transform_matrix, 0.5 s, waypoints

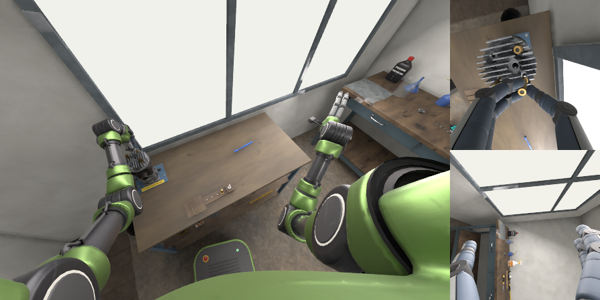R 548 -614 535, 77 -64 0, 0 0 100, 126, tips 0 -87 139, 12 86 140, -12 85 140. L 724 364 307, -1 -1 -100, 100 -2 -1, 2, tips 0 10 145, 12 -9 146, -12 -10 146. Base. Camera 105 -16 1029, 56 -12 -82, -22 -98 0
right matrix: 0.641 0.000 0.767 0.548 0.767 0.002 -0.641 -0.614 -0.001 1.000 0.001 0.535; gripper: 0.126; thumb: 0.000 -0.087 0.139; index: 0.012 0.086 0.140; middle: -0.012 0.085 0.140
left matrix: 0.025 1.000 -0.007 0.724 1.000 -0.025 -0.007 0.364 -0.007 -0.006 -1.000 0.307; gripper: 0.002; thumb: 0.000 0.010 0.145; index: 0.012 -0.009 0.146; middle: -0.012 -0.010 0.146
base: 0.000 0.000 0.000

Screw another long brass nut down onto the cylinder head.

right matrix: 0.640 -0.002 0.768 0.547 0.768 0.005 -0.640 -0.614 -0.003 1.000 0.004 0.536; index: 0.012 0.087 0.139; middle: -0.012 0.086 0.139
left matrix: 0.025 0.999 -0.038 0.726 1.000 -0.025 0.011 0.364 0.010 -0.038 -0.999 0.299; gripper: 0.000; thumb: 0.000 0.005 0.143; index: 0.012 -0.005 0.145; middle: -0.012 -0.006 0.145
base: 0.000 0.001 0.000
